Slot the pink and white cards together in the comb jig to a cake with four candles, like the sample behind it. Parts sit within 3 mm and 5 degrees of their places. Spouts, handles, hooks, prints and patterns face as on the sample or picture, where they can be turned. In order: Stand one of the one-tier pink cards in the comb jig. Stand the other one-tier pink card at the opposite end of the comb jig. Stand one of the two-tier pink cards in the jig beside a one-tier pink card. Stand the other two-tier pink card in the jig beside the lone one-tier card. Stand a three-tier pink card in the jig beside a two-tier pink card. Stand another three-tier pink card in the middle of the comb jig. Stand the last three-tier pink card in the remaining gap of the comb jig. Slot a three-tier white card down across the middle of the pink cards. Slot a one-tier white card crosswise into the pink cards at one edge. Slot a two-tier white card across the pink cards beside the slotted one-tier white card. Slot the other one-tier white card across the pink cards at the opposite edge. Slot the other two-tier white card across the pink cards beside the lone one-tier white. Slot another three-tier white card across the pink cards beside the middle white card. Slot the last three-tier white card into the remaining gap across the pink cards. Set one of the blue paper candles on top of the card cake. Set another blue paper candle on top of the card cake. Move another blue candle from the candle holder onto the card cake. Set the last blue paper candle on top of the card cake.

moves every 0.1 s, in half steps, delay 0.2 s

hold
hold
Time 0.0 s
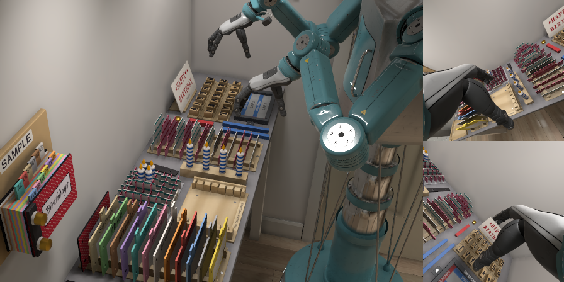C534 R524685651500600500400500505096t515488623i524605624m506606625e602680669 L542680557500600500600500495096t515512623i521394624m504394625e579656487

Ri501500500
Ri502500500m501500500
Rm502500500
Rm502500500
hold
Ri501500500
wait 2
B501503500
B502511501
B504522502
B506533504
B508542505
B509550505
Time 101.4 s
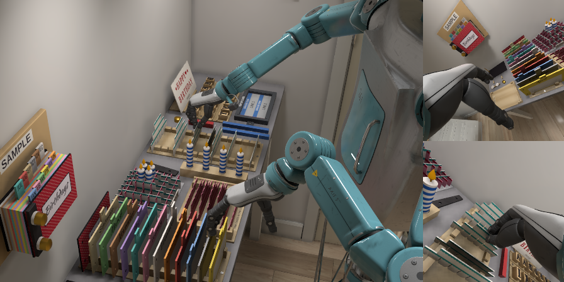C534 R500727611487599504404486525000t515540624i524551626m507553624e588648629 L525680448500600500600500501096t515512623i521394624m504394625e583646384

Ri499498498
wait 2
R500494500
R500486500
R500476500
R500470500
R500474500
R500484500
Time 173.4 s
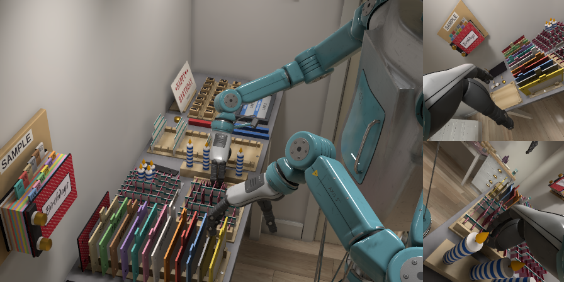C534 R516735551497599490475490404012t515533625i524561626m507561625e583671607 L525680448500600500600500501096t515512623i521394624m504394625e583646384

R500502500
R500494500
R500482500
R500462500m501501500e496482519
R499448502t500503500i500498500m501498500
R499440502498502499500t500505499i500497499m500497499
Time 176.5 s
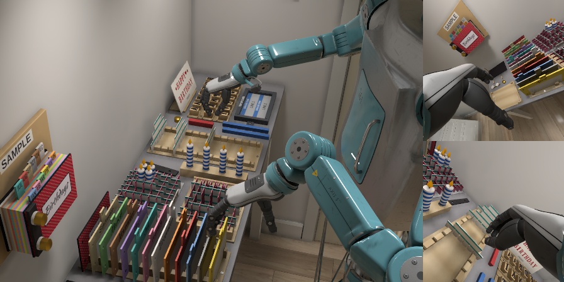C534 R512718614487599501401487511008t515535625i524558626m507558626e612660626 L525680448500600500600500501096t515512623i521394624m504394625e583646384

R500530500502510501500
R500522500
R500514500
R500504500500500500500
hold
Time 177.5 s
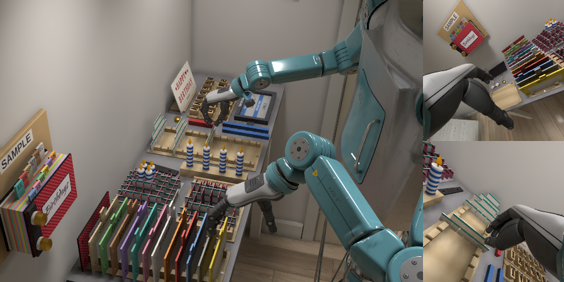C534 R512728616487599503404487524008t515535625i524558626m507558626e612669619 L525680448500600500600500501096t515512623i521394624m504394625e583646384

R500518500
R501516498
R501514498
R500510500
hold
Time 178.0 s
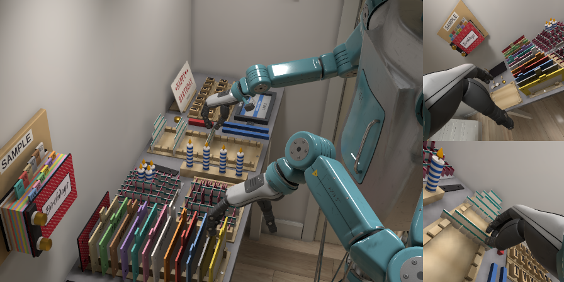C534 R512731616487599503404487525008t515535625i524558626m507558626e612670617 L525680448500600500600500501096t515512623i521394624m504394625e583646384

hold
Rt500503500i500496500m500497500
Rt500505500i500494500m500494500
Rt500505500i500494500
Rt500505500i500495500m500495500
Rt500503499i499498499m500499499
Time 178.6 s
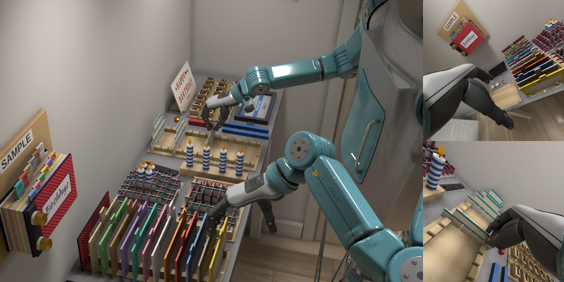C534 R512732616487599503404487525003t515537625i524555626m507555626e612671617 L525680448500600500600500501096t515512623i521394624m504394625e583646384

R500502500t501507497i499497498m499497498
Rt501510496i498496498m499496497
hold
Ri499495498m500495498
Rt501509497
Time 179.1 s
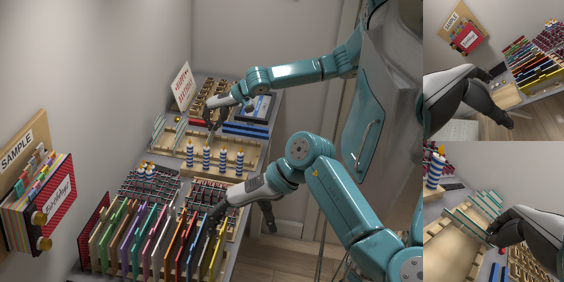C534 R512732616487599503404487525000t515540624i524552625m506553625e612671616 L525680448500600500600500501096t515512623i521394624m504394625e583646384

R500496500
R500490500
R500482500
R500472500
R500472500
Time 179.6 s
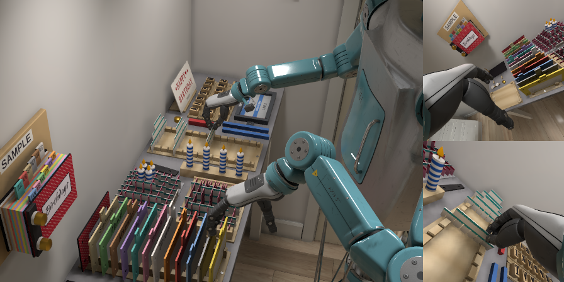C534 R512731616487599503404487525000t515540624i524552625m507552625e612671617 L525680448500600500600500501096t515512623i521394624m504394625e583646384

R500478500
R500488500
R500494500
hold
hold
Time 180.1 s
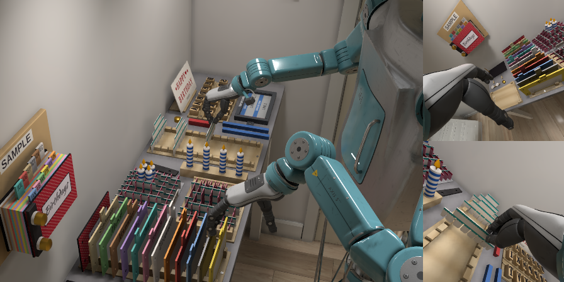C534 R512726616487599503404487525000t515540624i524552625m507552625e613669619 L525680448500600500600500501096t515512623i521394624m504394625e583646384

hold
R500494500502496501500
R500484500502492501500
R500468500500486500500
R501456498500482500500
R501442496500474500500
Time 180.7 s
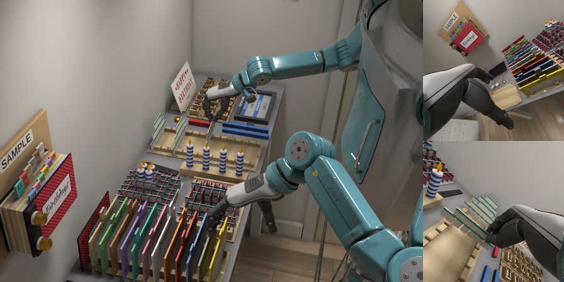C534 R512723616487599504403486521000t515540624i524552625m507552625e613667620 L525680448500600500600500501096t515512623i521394624m504394625e583646384

R498430489500468500500
R498422479500464500500
R496424468500462500500
R495436452500462500500
R492452435502462501500
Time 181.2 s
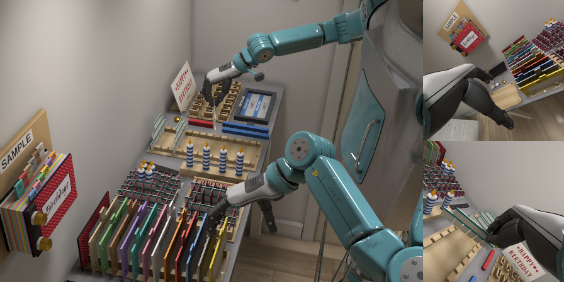C534 R512708614486599501401486498000t515540624i524552625m507553625e612651632 L525680448500600500600500501096t515512623i521394624m504394625e583646384

R491474423502462501500
R490490417500462500500
R490498414500460500500
R490500414500460500500
R490500414500462500500
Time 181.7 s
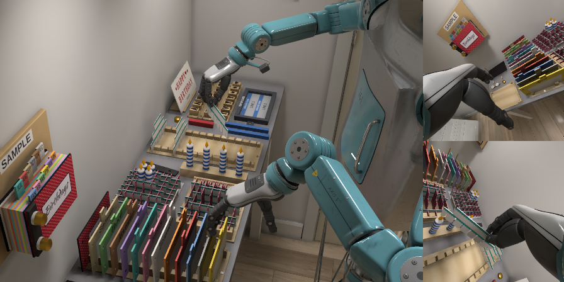C534 R510697594486599497409486461000t515540624i524552625m507553625e604645635 L525680448500600500600500501096t515512623i521394624m504394625e583646384

R490500414500462500500
R490500414500462500500
R490500414502462501500
R490500414502462501500
R490502414500462500500
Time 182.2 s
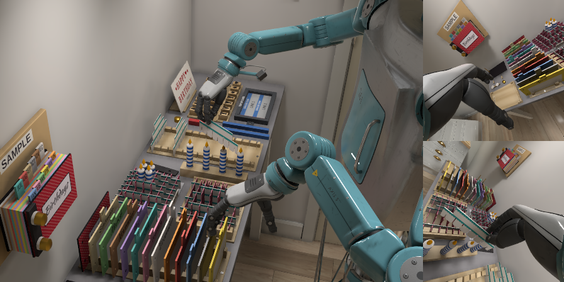C534 R507697571488599493429486431000t515540624i524552625m507553625e593654628 L525680448500600500600500501096t515512623i521394624m504394625e583646384

R490512417500462500500
R491526423500462500500
R492544438502464501500
R494556457502466501500
R496556478500472500500
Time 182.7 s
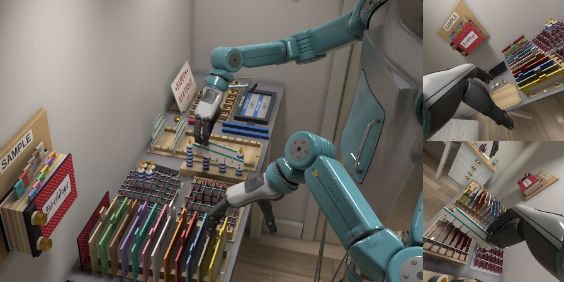C534 R505701549491599490457487411000t515540624i524552625m507553625e579660616 L525680448500600500600500501096t515512623i521394624m504394625e583646384

R499548492500480500500
R501536498500488500500
R500526500
hold
R500504500
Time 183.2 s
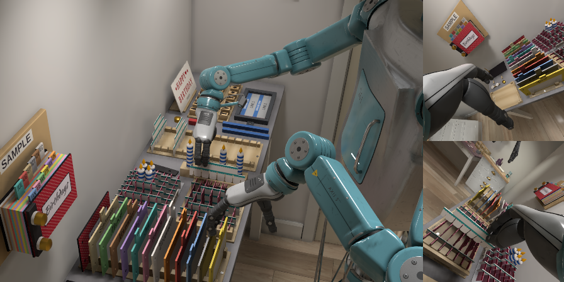C534 R504713545492599489475487404000t515540624i524552625m507553625e573664607 L525680448500600500600500501096t515512623i521394624m504394625e583646384

hold
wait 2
R499504502500502500500
R499508502
R499510502
R499508502
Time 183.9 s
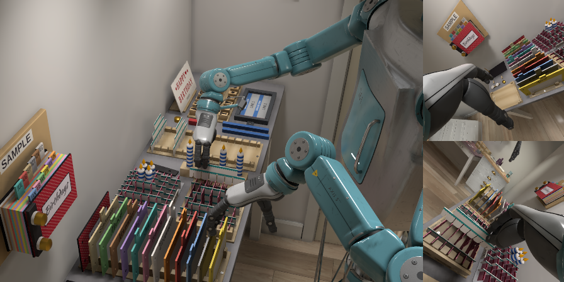C534 R504715545492599489474487404000t515540624i524552625m507553625e574665607 L525680448500600500600500501096t515512623i521394624m504394625e583646384

hold
Ri499496499m499494497
hold
hold
R500502500
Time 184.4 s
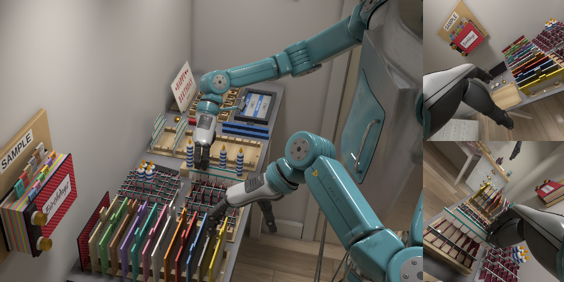C534 R504717545492599489474487404000t515540624i524552625m506552625e574665606 L525680448500600500600500501096t515512623i521394624m504394625e583646384

R501506498501500498500
R501508498
R500510500
R500510500
R500510500
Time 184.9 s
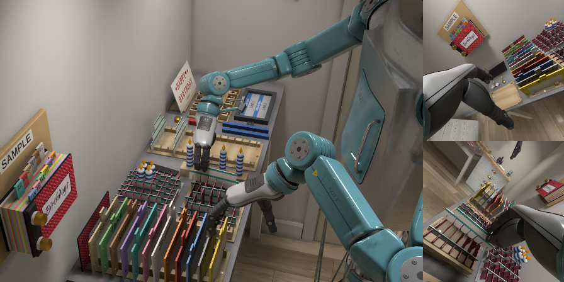C534 R504717545493599489474488404000t515540624i524552626m506552625e574666606 L525680448500600500600500501096t515512623i521394624m504394625e583646384

R500510500
R502510501
R503510500
R501510498
R501512498
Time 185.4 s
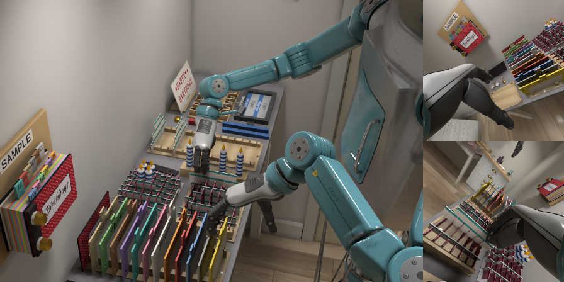C534 R504720545493599490474488404000t515540624i524552626m506552625e574666605 L525680448500600500600500501096t515512623i521394624m504394625e583646384

R500512500
R502510501
R502510501
R501508498
R501504498
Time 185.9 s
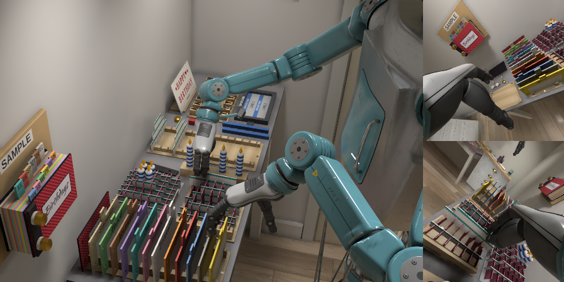C534 R504723545493599490474488404000t515540624i524552626m506552625e574667604 L525680448500600500600500501096t515512623i521394624m504394625e583646384

hold
hold
hold
R500504500500498503500
R500506500
R500506500499498502500
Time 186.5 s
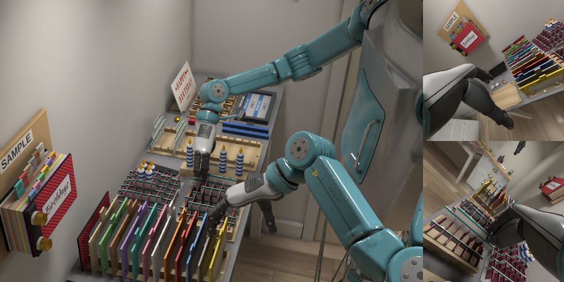C534 R504724545493599490474488404000t515540624i524552626m506552625e574667604 L525680448500600500600500501096t515512623i521394624m504394625e583646384

R500506500499498502500
R500508500
R500510500
R500508500
R503510500
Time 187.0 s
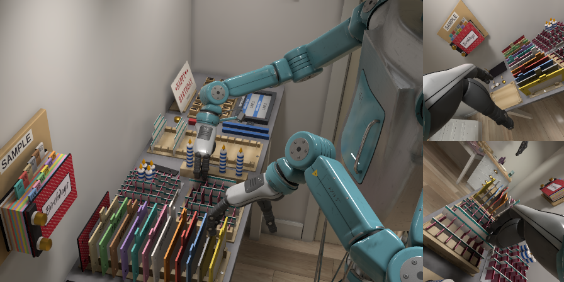C534 R504725545492599489476487404000t515540624i524552626m506552625e574668603 L525680448500600500600500501096t515512623i521394624m504394625e583646384

R503512500
R503512500
R504512498
hold
R506508499
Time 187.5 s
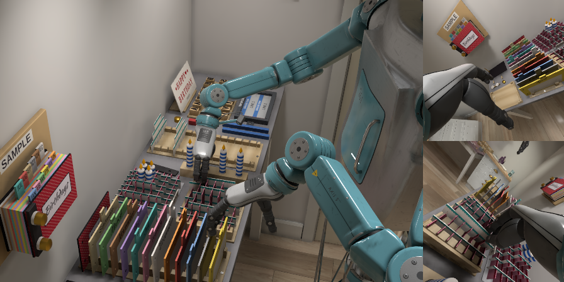C534 R504727545491599489476487404000t514540624i524552626m506552625e574669602 L525680448500600500600500501096t515512623i521394624m504394625e583646384

R506508499501498498500
hold
hold
R500500500500500500500
hold
hold
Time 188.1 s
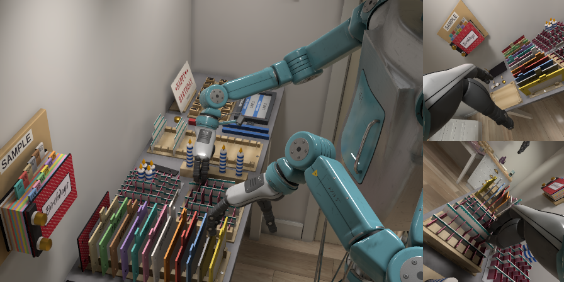C534 R504728545491599489476487404000t514540624i524552626m506552625e574669602 L525680448500600500600500501096t515512623i521394624m504394625e583646384

Rt503509497i498495498m500495497
R500500500
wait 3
Rt502506498i499496498m500496498
Rt501502500i500499500m500499500
Rt500499500i500501500m500501500
Rt500499500i500501500m500502500
Rt500498500i500502500
Rt500498500i500503500m500503500
Rt500494500i500507500m500506500
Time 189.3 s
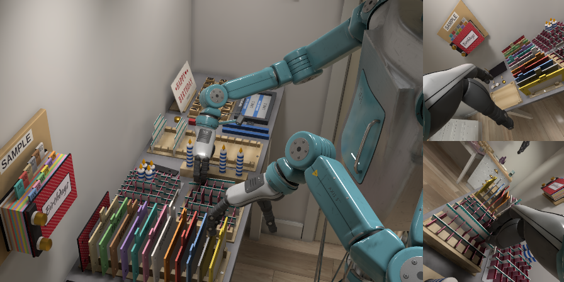C534 R504728545491599489476487404001t514538624i523554626m507554625e574669602 L525680448500600500600500501096t515512623i521394624m504394625e583646384

Rt501496500
Rt501497500
hold
hold
hold
R503496500
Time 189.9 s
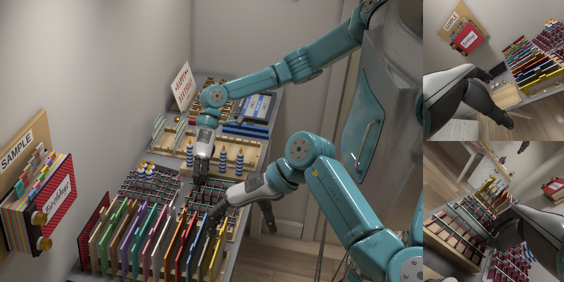C534 R504728545491599489476487404012t515533624i523561626m507560625e574669602 L525680448500600500600500501096t515512623i521394624m504394625e583646384

R506492499500500497500
R506480502501500496500
R508470506501500496500
R523476509501500496500
R537490509500500493500
R544500504
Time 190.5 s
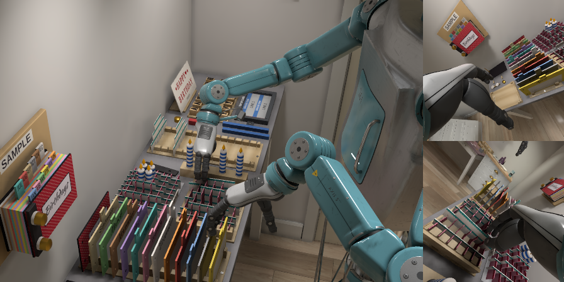C534 R505724546493599489476488404012t515533624i523561626m507560625e574667604 L525680448500600500600500501096t515512623i521394624m504394625e583646384

R541504495501502496500
R529508494
R516508494500500497500
R507506497
hold
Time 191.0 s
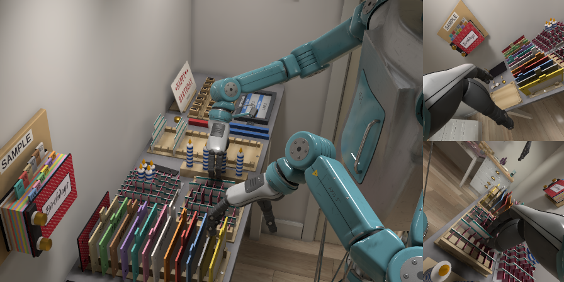C534 R515723546497599490475490404012t515533624i523561626m507560625e580668609 L525680448500600500600500501096t515512623i521394624m504394625e583646384

hold
R500502500
R500506500
R500510500i501500499m499501500
R499514502
R499514502
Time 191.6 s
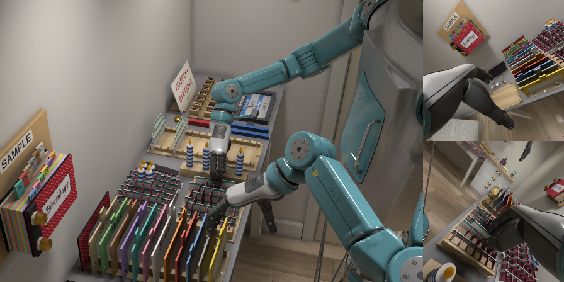C534 R515724546498599490475489404012t515533624i523561626m507560625e581668609 L525680448500600500600500501096t515512623i521394624m504394625e583646384

R499512502m500502501
R497512500
R498512499
R497512500i499499501
R499512502
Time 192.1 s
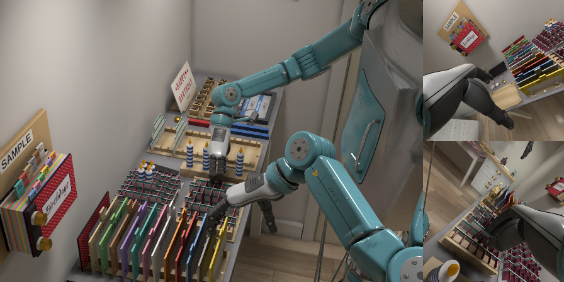C534 R515727546498599490475489404013t515533624i525561625m506560625e581669608 L525680448500600500600500501096t515512623i521394624m504394625e583646384

R500510500m501501500
R500508500
Ri500500499
hold
Rm500502501
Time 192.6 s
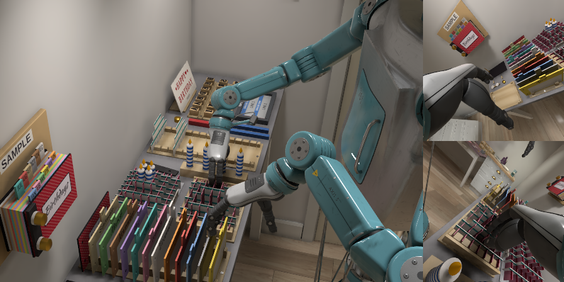C534 R515729546498599489475489404012t515533624i524560626m507560625e580669607 L525680448500600500600500501096t515512623i521394624m504394625e583646384

hold
R502498501m500502502
R502490501
R500474500t500501500i500501500m500501501
R498454499500502500500t500505499i500499500m500497499
R498444503500510500500t501509497i499497499m499495497
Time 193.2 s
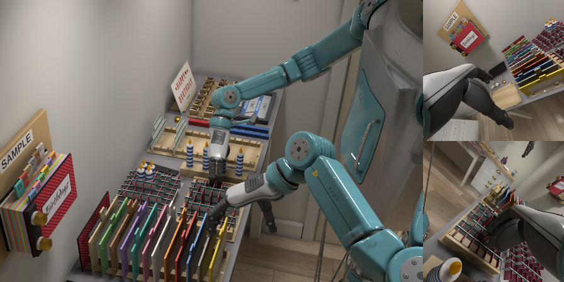C534 R515729546498599490475490404013t515533624i524561625m507561626e581669607 L525680448500600500600500501096t515512623i521394624m504394625e583646384

R497440508500520500500t501509497i499496499
R493442520500530500500t500498501i500500501m500500501
R486446534500536500500i501503501m500502502
R478458548499538502500t500499500i501500500m500499500
R475474559499538502500t500498501i500498500m500499500
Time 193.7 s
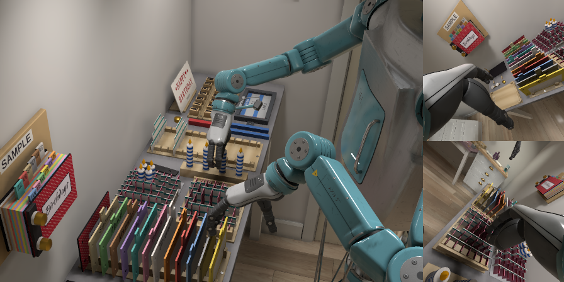C534 R514715548497599490462490408002t516541622i523559625m506557624e582665613 L525680448500600500600500501096t515512623i521394624m504394625e583646384

R474488565499538502500
R474496567500538500500
R472500566502538501500t500499500m500501500
R472500566502538501500
R472500566500538500500
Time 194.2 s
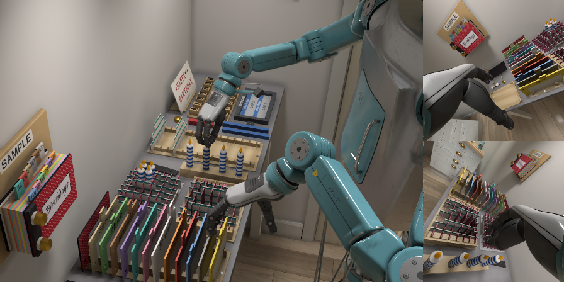C534 R508708563493599492433489427007t515536624i523558625m506558625e588661621 L525680448500600500600500501096t515512623i521394624m504394625e583646384

R472500566499538502500
R471500568500536503500
R474502567502536501500
R472502566502538501500
R472502566502538501500
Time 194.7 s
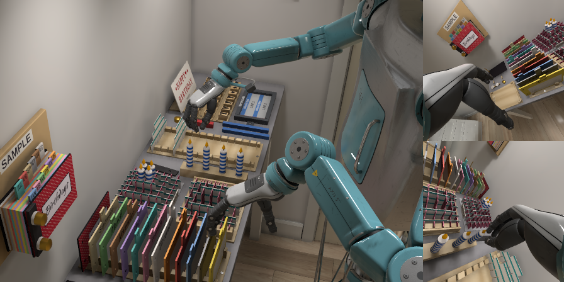C534 R500708581489599495412488454008t515536624i523558625m506559625e592660623 L525680448500600500600500501096t515512623i521394624m504394625e583646384

R472504566500538500500
R472506566499538502500
R472510564500538503500
R475518563502538501500
R475524559502536501500
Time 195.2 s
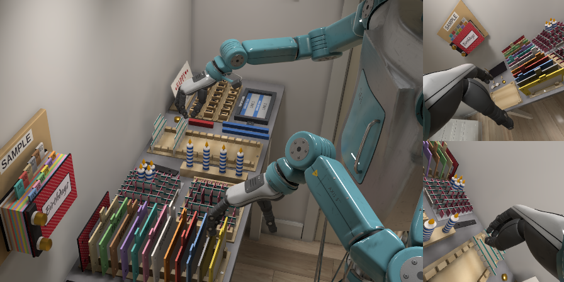C534 R493709599488599498402488486008t515536624i523558625m506559625e592661622 L525680448500600500600500501096t515512623i521394624m504394625e583646384

R478532551502534501500
R484538536502530501500
R492540519500524500500
R497536508500516500500
R499528502
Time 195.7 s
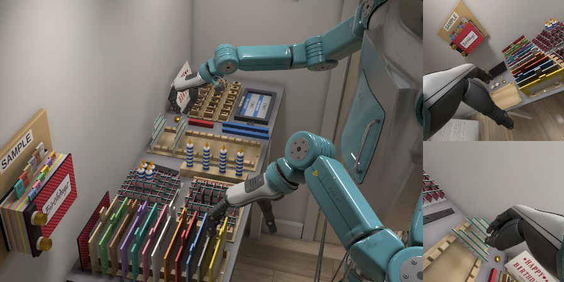C534 R487716613487599503402487518008t515536624i523558625m506559625e589666616 L525680448500600500600500501096t515512623i521394624m504394625e583646384

R500518500
R500508500
hold
hold
R499504502
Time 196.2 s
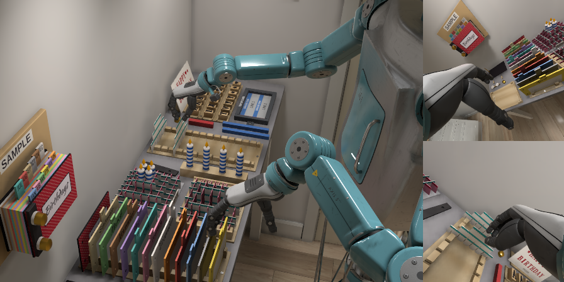C534 R486722614488599504404487525008t515536624i523558625m506559625e588669612 L525680448500600500600500501096t515512623i521394624m504394625e583646384

R496510502500500503500
R496516502
R497520500
R500518500
R500514500
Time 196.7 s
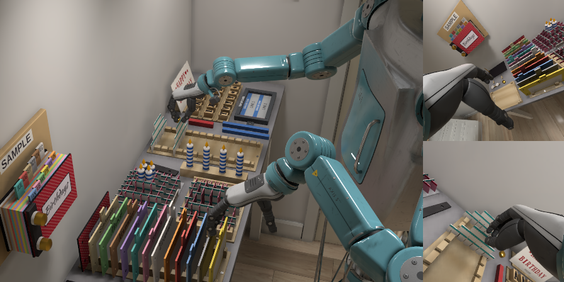C534 R486724615486599504404486525008t515536624i523558625m506559625e588670611 L525680448500600500600500501096t515512623i521394624m504394625e583646384

hold
hold
hold
Rt500504500i500495500m500496500
hold
Rt500504500i500495500m500495500
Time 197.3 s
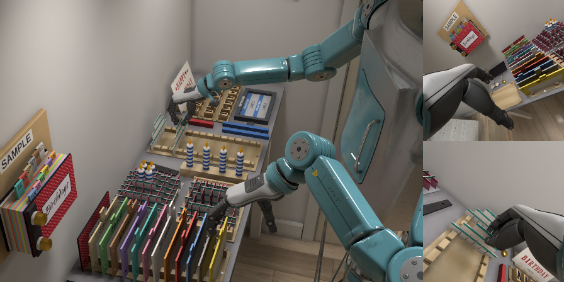C534 R486727615486599504404486525007t515536624i523558625m506558625e587670610 L525680448500600500600500501096t515512623i521394624m504394625e583646384

Rt500504500i500496500m500495500
Rt500501500i500499500m501500500
Rt500505498i499498499m500499499
Rt501509497i499496498m500498498
Rt501509497m499497498
Rt501509497i499494498m500496498
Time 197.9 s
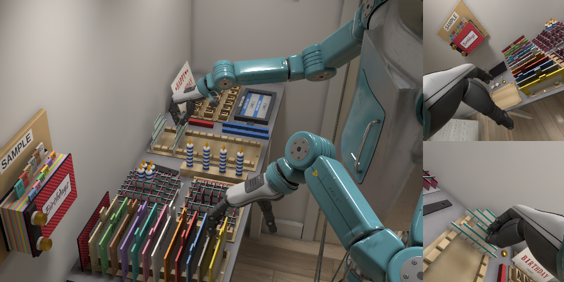C534 R486727615486599504404486525000t515540624i524553626m506554625e587670610 L525680448500600500600500501096t515512623i521394624m504394625e583646384

hold
R498494499
R498486499
R500476500
R502470501
R500474500
R500484500
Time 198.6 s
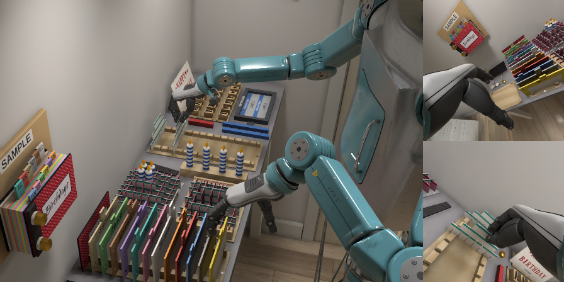C534 R486724615486599504404486525000t516540624i524552626m507553625e587670611 L525680448500600500600500501096t515512623i521394624m504394625e583646384

R500492500
hold
hold
hold
R500492500498496499500
R500480500498492499500
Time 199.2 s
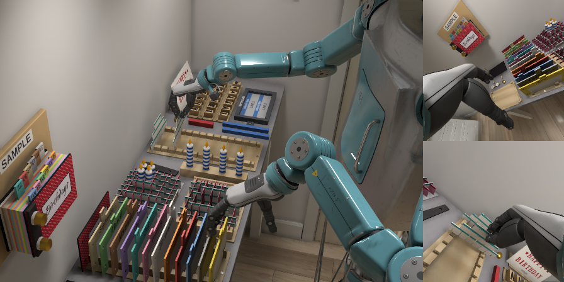C534 R486720615486599504404486525000t516540624i524552626m507553625e588669612 L525680448500600500600500501096t515512623i521394624m504394625e583646384

R500464500500488500500
R501450498500482500500
R502434494500474500500
R502420487500468500500
R504414473499466502500
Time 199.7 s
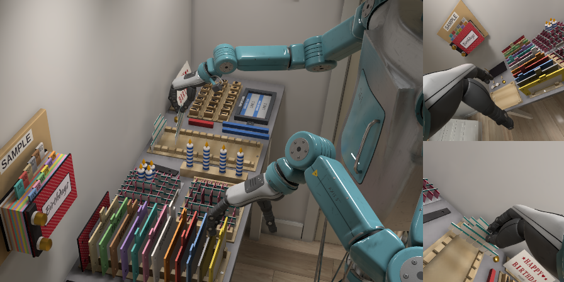C534 R486714615486599502402486516000t516540624i524552626m507553625e588665617 L525680448500600500600500501096t515512623i521394624m504394625e583646384

R511420457498464499500
R516442436498462499500
R519466418498462499500
R522486407498462499500
R523494406497462500500
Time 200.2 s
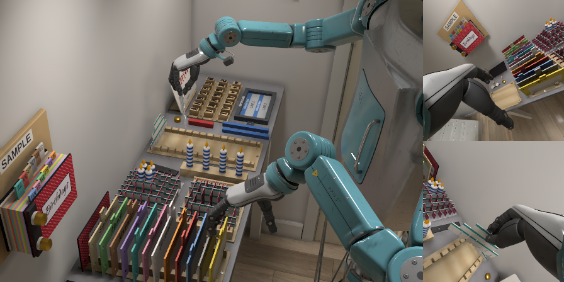C534 R488695607486599499402486489000t516540624i524552626m507553625e589655625 L525680448500600500600500501096t515512623i521394624m504394625e583646384

R524500404497462500500
R522500403500462500500
R522500403500462500500
R521498405498462499500
R523500406498462499500
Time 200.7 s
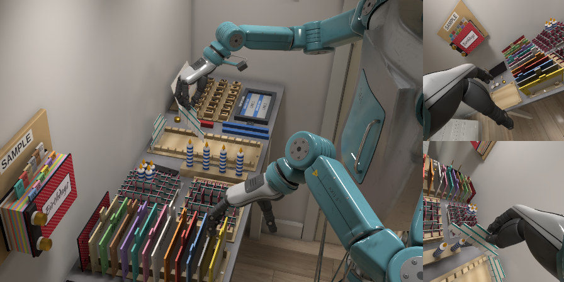C534 R494692580488599493413486453000t516540624i524552626m507553625e586657623 L525680448500600500600500501096t515512623i521394624m504394625e583646384

R522500403497462500500
R524500404497462500500
R523500406500462500500
R521500405500462500500
R521504405498464499500
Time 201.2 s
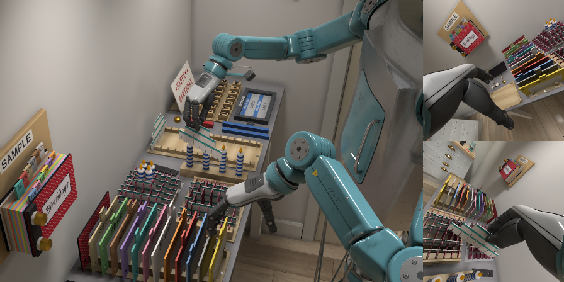C534 R500692554491599488435485426000t516540624i524552626m507553625e579661616 L525680448500600500600500501096t515512623i521394624m504394625e583646384

R520516413498466499500
R518530427498468499500
R512540452499472502500
R506544475499478502500
R503538490
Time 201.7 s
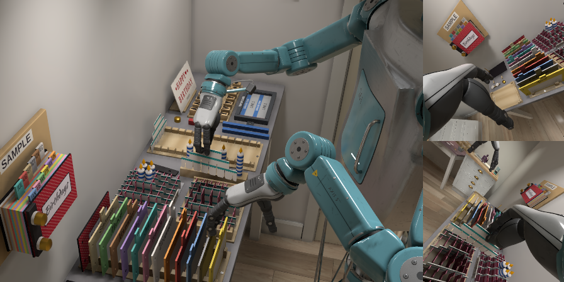C534 R506695531496599486462485409000t516540624i524552626m507553625e570664604 L525680448500600500600500501096t515512623i521394624m504394625e583646384

R501526498
R502512501500500500500t502509497
R500504500
hold
hold
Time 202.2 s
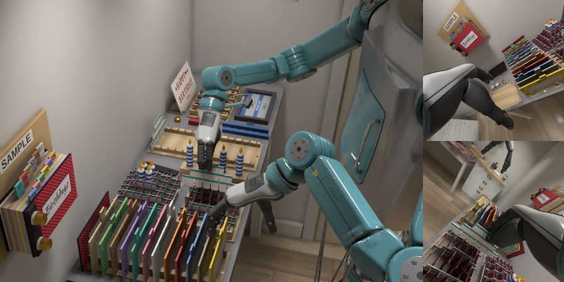C534 R507703527497599485471485405000t516540624i524552626m507553625e570666600 L525680448500600500600500501096t515512623i521394624m504394625e583646384

hold
R502504501
R502510501503500500500
R502514501
R500512500
hold
